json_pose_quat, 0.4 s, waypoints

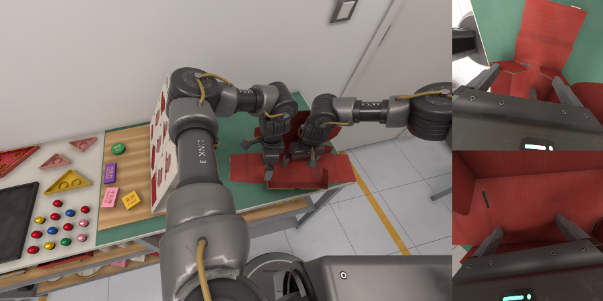R 525 -18 15, 1 0 -100, -14 99 0, 109. L 487 124 77, -8 0 -100, 100 -2 -8, 110. Base. Camera 101 247 766, 54 3 -84, 0 -100 -3
{"right": {"position": [0.525, -0.018, 0.015], "rotation": [0.003, -0.071, 0.997, -0.001], "gripper": 0.109}, "left": {"position": [0.487, 0.124, 0.077], "rotation": [0.026, -0.714, -0.699, 0.028], "gripper": 0.110}, "base": [0.000, 0.000, 0.000]}

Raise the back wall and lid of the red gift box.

{"right": {"position": [0.524, -0.020, -0.004], "rotation": [-0.003, -0.072, 0.997, -0.018], "gripper": 0.110}, "left": {"position": [0.500, 0.125, 0.062], "rotation": [0.028, -0.714, -0.699, 0.030], "gripper": 0.084}, "base": [0.000, 0.000, -0.001]}
